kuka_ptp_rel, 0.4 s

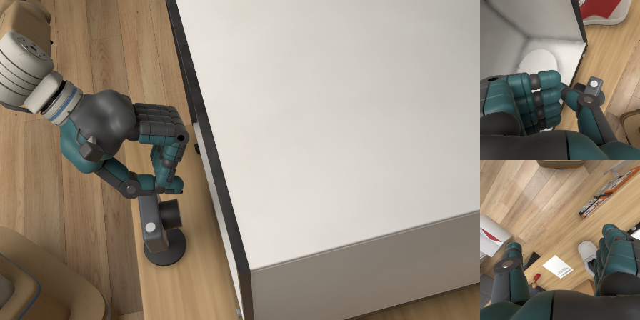R joints 67 -7 50 7 -111 -65, 647 1 967, 0 0 -100, 0 100 0, 156, tips 0 -96 181, 43 93 184, 14 93 184, -14 93 184, -43 93 184. L joints -1 46 137 -157 84 -87, 492 384 980, 71 14 -69, -27 -86 -44, 0, tips 0 0 181, 43 -9 145, 14 -9 145, -14 -9 145, -43 -9 145. Torso joints 529. Camera 808 150 1687, -30 40 -87, 84 55 -4

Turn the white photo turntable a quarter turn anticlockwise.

END
